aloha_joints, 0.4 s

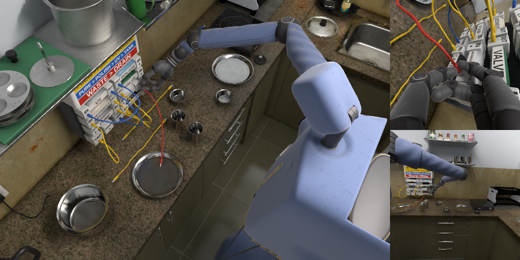R joints 69 55 -84 86 -30 23 80, 925 -239 197, 35 78 -52, 52 30 80, 0, tips 0 -6 169, 15 15 176, -15 -25 119. Torso joints 857. Base. Camera 107 567 1502, 30 -47 -83, -84 -54 0
[1.203, 0.955, -1.465, 1.502, -0.518, 0.400, 1.391, 0.00, 0.000, -0.006, 0.169, 0.015, 0.015, 0.176, -0.015, -0.025, 0.119, 0.857, 0.000, 0.000, 0.000]

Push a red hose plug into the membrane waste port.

[1.204, 0.946, -1.464, 1.487, -0.521, 0.406, 1.389, 0.00, 0.000, 0.008, 0.160, 0.015, -0.007, 0.167, -0.015, -0.025, 0.119, 0.857, 0.000, 0.000, 0.000]
